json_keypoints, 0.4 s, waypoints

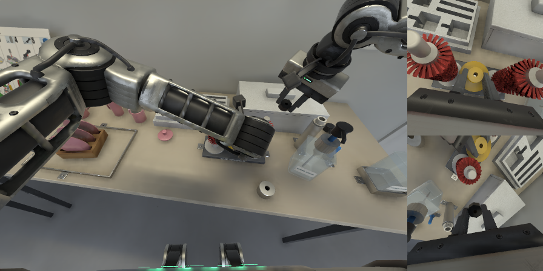R 441 -236 186, 31 -1 -95, 68 70 21, 29. L 409 -109 75, 62 -10 -78, -15 -99 0, 33. Base. Head -1 50. Camera 117 -1 436, 64 -1 -76, -2 -100 0
{"right": {"points": [403.8, -234.7, 300.3, 424.1, -253.0, 181.0, 457.3, -219.0, 191.3]}, "left": {"points": [334.6, -97.7, 168.4, 405.1, -135.5, 75.1, 413.1, -83.4, 74.9]}, "base": [0.0, 0.0, 0.000], "head": [-0.017, 0.871]}

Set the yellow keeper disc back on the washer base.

{"right": {"points": [403.8, -234.8, 300.3, 428.8, -248.2, 182.5, 452.5, -224.0, 189.9]}, "left": {"points": [334.0, -98.4, 163.8, 407.0, -120.1, 70.4, 410.0, -100.2, 70.3]}, "base": [-0.1, -0.1, 0.000]}
